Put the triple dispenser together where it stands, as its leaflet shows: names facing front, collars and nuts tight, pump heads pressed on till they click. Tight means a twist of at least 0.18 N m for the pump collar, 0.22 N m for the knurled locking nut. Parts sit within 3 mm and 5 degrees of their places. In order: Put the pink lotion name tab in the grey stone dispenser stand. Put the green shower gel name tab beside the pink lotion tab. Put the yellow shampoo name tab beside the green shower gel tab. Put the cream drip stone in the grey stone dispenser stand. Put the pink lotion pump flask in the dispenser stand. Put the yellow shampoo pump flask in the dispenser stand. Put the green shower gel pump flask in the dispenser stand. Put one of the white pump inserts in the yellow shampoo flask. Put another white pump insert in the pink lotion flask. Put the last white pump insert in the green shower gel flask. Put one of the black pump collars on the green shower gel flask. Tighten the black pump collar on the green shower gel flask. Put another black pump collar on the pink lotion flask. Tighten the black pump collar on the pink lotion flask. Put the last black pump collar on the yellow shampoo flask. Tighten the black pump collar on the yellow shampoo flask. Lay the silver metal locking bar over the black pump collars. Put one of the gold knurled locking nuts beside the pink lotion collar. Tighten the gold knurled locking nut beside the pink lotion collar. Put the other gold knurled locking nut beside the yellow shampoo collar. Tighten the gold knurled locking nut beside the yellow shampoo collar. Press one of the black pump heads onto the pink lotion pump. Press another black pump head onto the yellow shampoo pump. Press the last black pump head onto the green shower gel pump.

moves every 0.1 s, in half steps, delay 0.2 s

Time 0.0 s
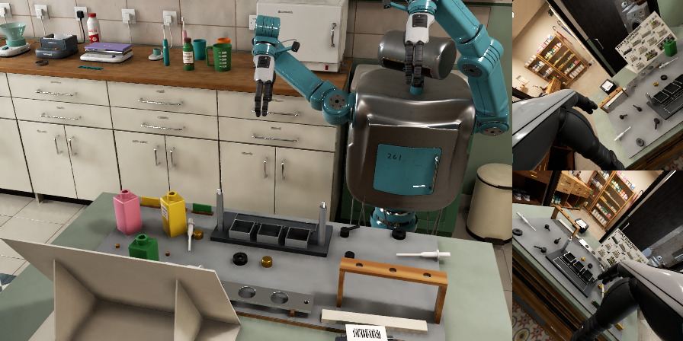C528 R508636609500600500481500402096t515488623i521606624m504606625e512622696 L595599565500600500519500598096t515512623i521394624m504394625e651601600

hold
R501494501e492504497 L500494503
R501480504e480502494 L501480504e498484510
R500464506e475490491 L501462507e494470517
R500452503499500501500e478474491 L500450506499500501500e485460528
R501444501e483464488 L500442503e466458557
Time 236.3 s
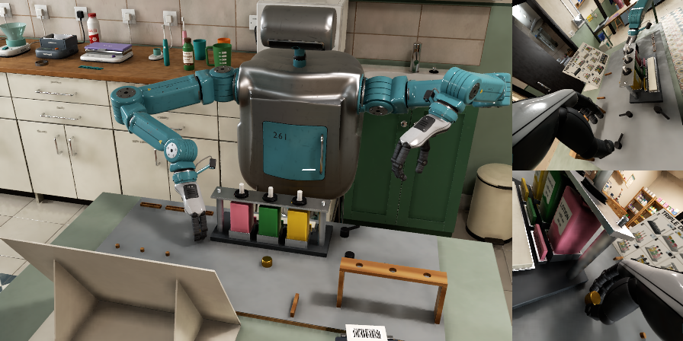C528 R462701544500600500528500404018t515530623i524564625m506563625e406641621 L590646524500600500586500551043t515482624i524424625m506424625e657619586

R508410483500472500500
R509394477500462500500
R514384476500456500500
R519388479500452500500e520454466
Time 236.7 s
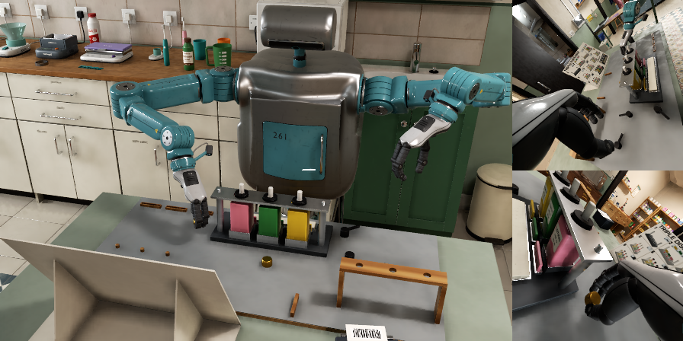C528 R463686542500600500543500410018t515530623i524564625m506563625e406634619 L590646524500600500586500551043t515482624i524424625m506424625e657619586

R533408492500450500500e522462465
R543436508500452500500
R546472527500456500500
R543500540500464500500
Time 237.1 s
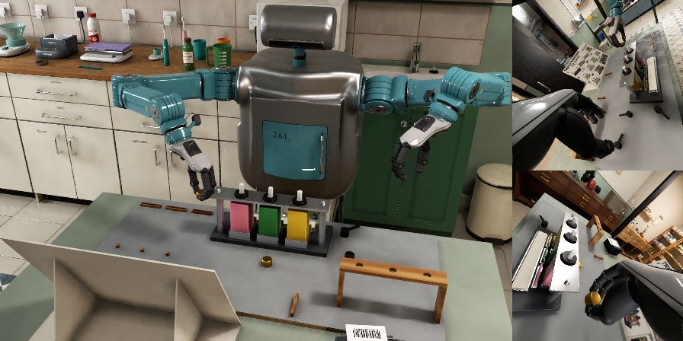C528 R469664539499600499572500430018t515530623i524564625m506563625e411626612 L590646524500600500586500551043t515482624i524424625m506424625e657618586

R531514540502474500500
R516512531502484500500
R506508515
R501504504500498498500
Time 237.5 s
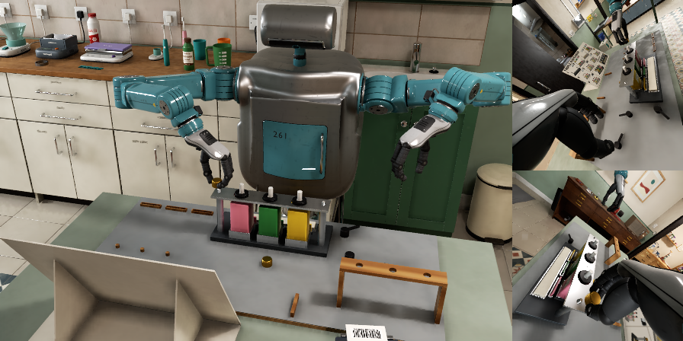C528 R477664546499600500586500450018t515530623i524564625m506563625e411628612 L590646524500600500586500551043t515482624i524424625m506424625e657618586

hold
hold
hold
R500506500502500500500
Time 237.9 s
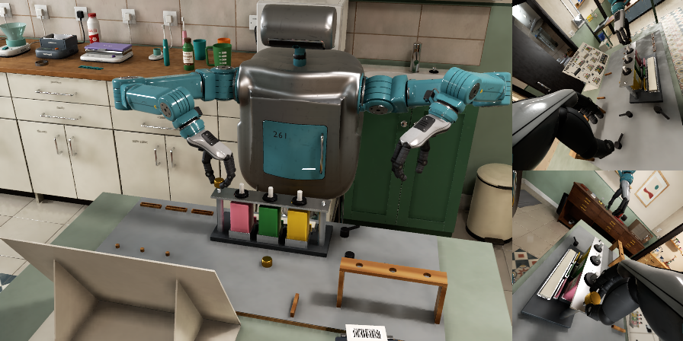C528 R477664548500600499587500451018t515530623i524564625m506563625e410629613 L590646524500600500586500551043t515482624i524424625m506424625e657618586

R500512500
R500514500502500500500
R500512502
R500508502
hold
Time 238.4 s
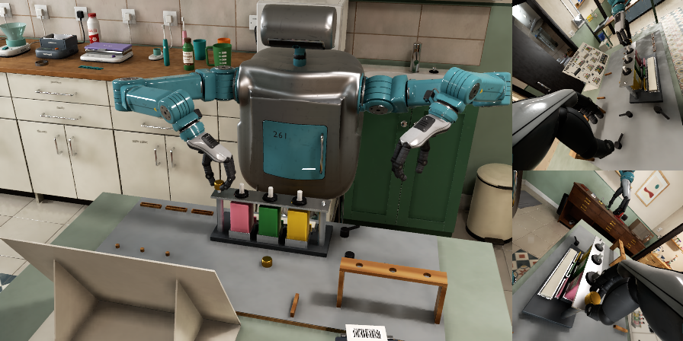C528 R477667548501600501587500452018t515530623i524564625m506563625e410630612 L590646524500600500586500551043t515482624i524424625m506424625e657618586

R500500500
hold
R500500500
R500504500
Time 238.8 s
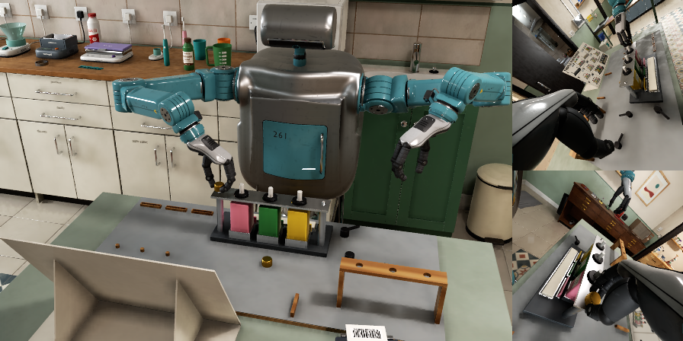C528 R477668548501600501587500451018t514530623i524564625m506563625e410630613 L590646524500600500586500551043t515482624i524424625m506424625e657618586

R500506500500504500500
R500504502500528500500
R500502502500556500500
R500502502500578500500t504513497i498493498e492476518
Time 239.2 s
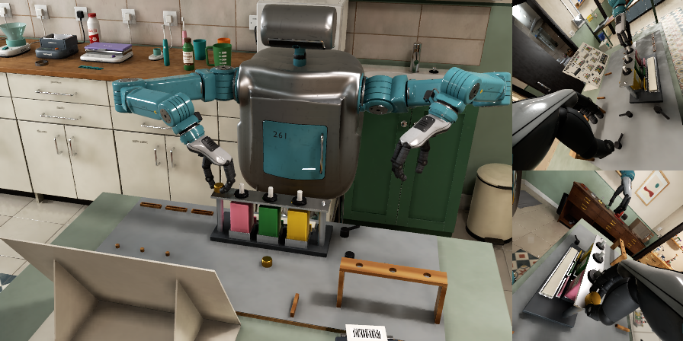C528 R477668548501600501586500448018t514530623i524563625m506563625e410630614 L590646524500600500586500551043t515482624i524424625m506424625e657618586

R503502503502590500500
R503502503502598501500e507490486
R503502503500604502500
R502502501500610502500
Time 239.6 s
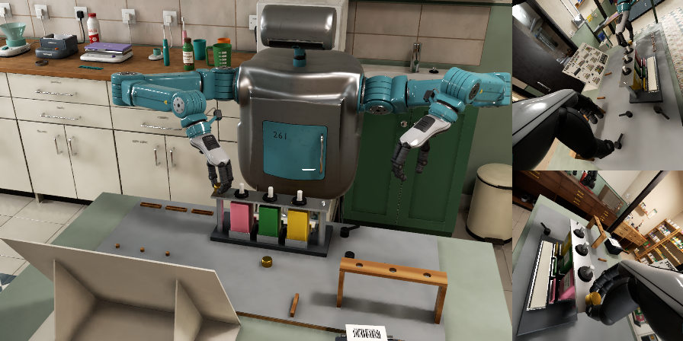C528 R477668548501600501542500409018t513531624i523563625m506564625e410626614 L590646524500600500586500551043t515482624i524424625m506424625e657619586

R504502501500614502500e557468425
R504502501500616502500e574462419
R504502501500614502500e586446426
R504502499500614502500e601414441 Le500500500
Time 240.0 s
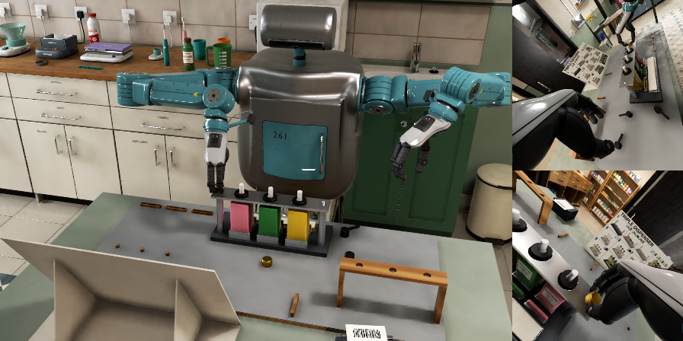C528 R477668548502600500463501407018t514531624i523564625m506564625e421620600 L590646524500600500586500551043t515482624i524424625m506424625e657619586

R504502499501616504500e611396459
R502500500501616504500e619404472
R501500498500616502500e610434478
R501500498500616502500
